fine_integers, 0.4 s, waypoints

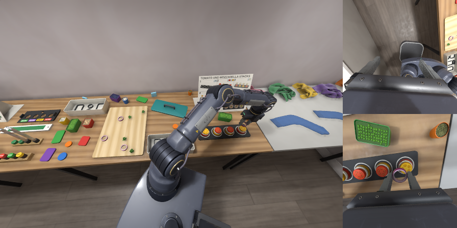R -328 -649 867, 1 1 -100, -93 -36 -1, 41. L 333 270 1249, 0 0 -100, 0 -100 0, 110. Base. Head -70 52. Camera -5 -73 1523, 21 -58 -79, -94 -34 0
-32813,-64860,86735,-25833,17666,-74,4100,33282,26957,124939,-31412,4,16,11000,0,0,0,-12243,9068

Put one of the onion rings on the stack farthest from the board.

-35104,-65360,85270,-25879,17723,-73,4004,33266,26972,124942,-31418,4,18,11000,4,7,1,-12223,9057
